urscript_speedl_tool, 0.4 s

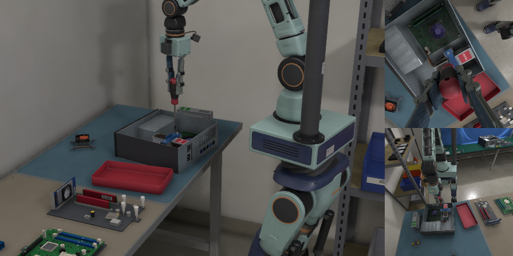R -59 671 1987, -1 100 0, 69 0 -72, 29. Base. Camera 945, 0 38 92, 100 0 0

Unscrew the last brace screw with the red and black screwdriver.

speedl(in_tool([-0.010, 0.004, -0.019, 0.01, 0.00, 0.54]), a=5)
rq_move(219)
set_base([0.000, 0.000, 0.000])
